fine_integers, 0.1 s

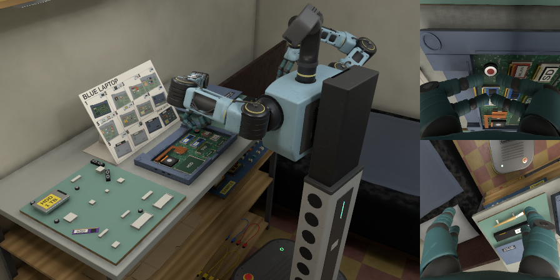R 302 -292 1042, 0 0 -100, 20 98 0, 112, tips 19 -66 131, 19 66 131, -19 66 131, -19 -66 131. L 504 97 850, -5 20 -98, -97 -26 0, 15, tips 18 15 107, 19 -16 106, -19 -9 108, -19 8 108. Base. Camera -622 1084 1740, 61 -59 -53, -69 -72 0
30238,-29232,104237,-3121,-31244,-7,11170,1855,-6588,13114,1857,6572,13121,-1857,6571,13121,-1857,-6573,13120,50395,9715,84987,-23854,18300,2469,1500,1840,1528,10651,1857,-1591,10590,-1857,-855,10771,-1857,840,10775,0,0,0

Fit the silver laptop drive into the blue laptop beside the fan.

30000,-29236,104275,-3121,-31261,3,11170,1855,-6583,13116,1857,6567,13122,-1857,6567,13122,-1857,-6567,13122,50193,9589,86985,-23835,18277,2521,1486,1840,1520,10799,1857,-1529,10683,-1857,-1568,10823,-1857,1604,10827,-10,9,3
